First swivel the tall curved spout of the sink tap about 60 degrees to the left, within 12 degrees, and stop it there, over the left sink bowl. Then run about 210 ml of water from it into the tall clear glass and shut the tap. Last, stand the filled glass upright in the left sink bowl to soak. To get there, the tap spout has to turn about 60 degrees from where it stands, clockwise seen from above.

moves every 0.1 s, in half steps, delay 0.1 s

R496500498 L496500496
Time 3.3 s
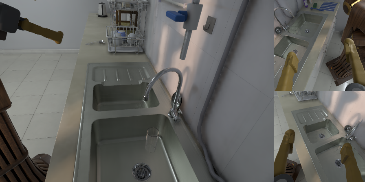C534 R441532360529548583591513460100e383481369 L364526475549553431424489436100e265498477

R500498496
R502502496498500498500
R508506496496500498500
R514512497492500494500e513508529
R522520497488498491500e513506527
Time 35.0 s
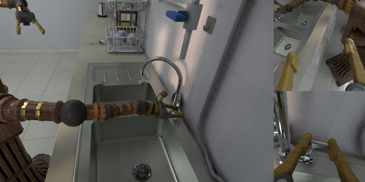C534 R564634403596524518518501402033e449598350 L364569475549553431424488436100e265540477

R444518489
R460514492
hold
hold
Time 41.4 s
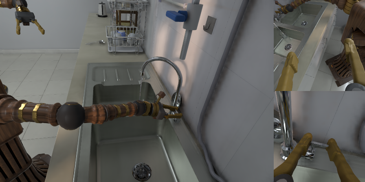C534 R565634403595525520520501402033e449598350 L363568475550553431424489436100e265540477

R526500503
hold
hold
hold
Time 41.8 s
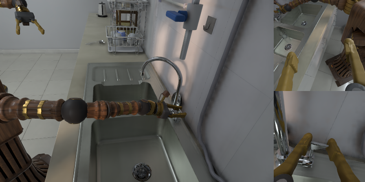C534 R568634403595525519520500402032e449599356 L363568474550553431424489436100e265540477

hold
hold
hold
R498502498500500500522
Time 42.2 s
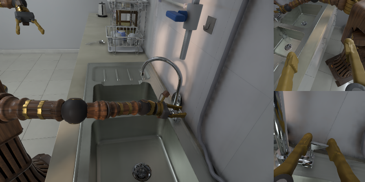C534 R568634403595525519520500402032e449599356 L363568474550553431424489436100e265540477

hold
hold
hold
R485496489
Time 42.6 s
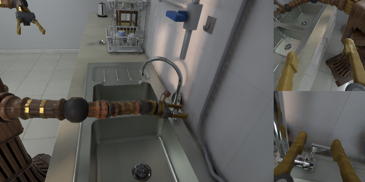C534 R569634404595525520520500402054e449600358 L364569475550553431424488436100e265540477

R473494487
R455492486500502500516
R427486478
R403480477500500502500
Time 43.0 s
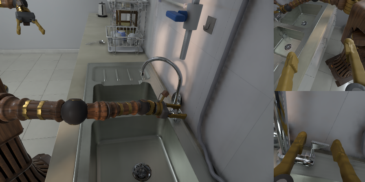C534 R565633403595525519520500402068e449598351 L364569475549553431424488436100e265540477

R383484478498500506500
R369490483497500512500
R360500489497500516500
R356504496497500520510
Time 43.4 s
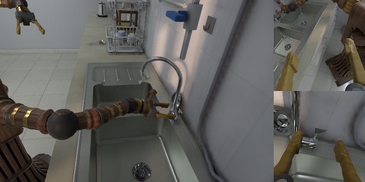C534 R547632401594529519519500402070e445597332 L364568475549553431424488436100e265540477

R359510515495500524500
R364514535495500528500
R375516560492502532500e516476547
R388520580492502536500
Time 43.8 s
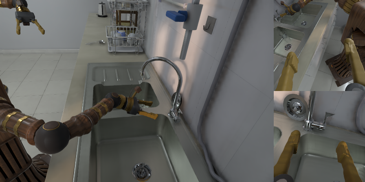C534 R526634406589541518519501402080e443598325 L364568475549553431424488436100e265540477

R399522597492502538500
R408524609492500538500
R414522616492500538500
R418524616492500538500
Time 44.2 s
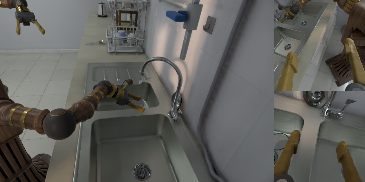C534 R513637421580558515518501402080e446592338 L364568475550553431424488436100e265540477

R420526618492502538500
R428532614492502538500
R455554602492502540500
R486574579492500540500
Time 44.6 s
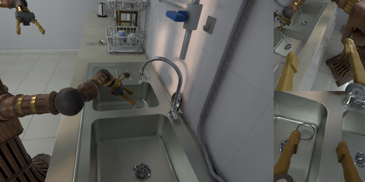C534 R502644441566575511517500401080e448585357 L363569475550553431424488436100e265540477

R511580553494500532500
R523568529497500524500
R519544511
hold
